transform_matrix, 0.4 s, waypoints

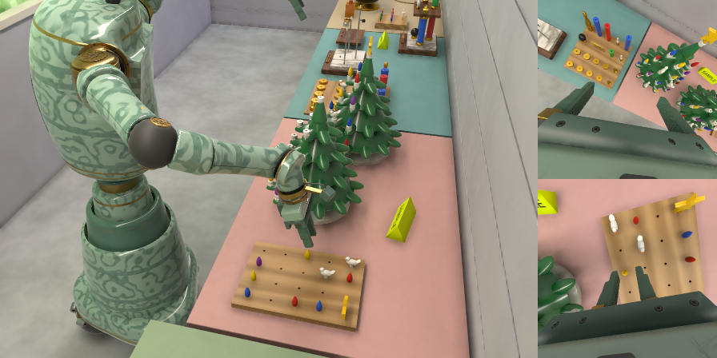R 546 -442 99, 30 -8 -95, -31 -95 -1, 29. L 599 278 404, 50 -4 -87, -6 -100 1, 110. Base. Camera 399 -1304 901, 5 81 -59, 100 -6 -1
right matrix: 0.905 -0.306 0.295 0.546 -0.294 -0.952 -0.084 -0.442 0.307 -0.011 -0.952 0.099; gripper: 0.029
left matrix: 0.865 -0.061 0.499 0.599 -0.049 -0.998 -0.038 0.278 0.500 0.008 -0.866 0.404; gripper: 0.110
base: 0.000 0.000 0.000

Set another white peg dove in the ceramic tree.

right matrix: 0.904 -0.306 0.299 0.578 -0.293 -0.952 -0.087 -0.490 0.311 -0.010 -0.950 0.071
left matrix: 0.865 -0.061 0.498 0.599 -0.049 -0.998 -0.038 0.278 0.499 0.008 -0.866 0.404
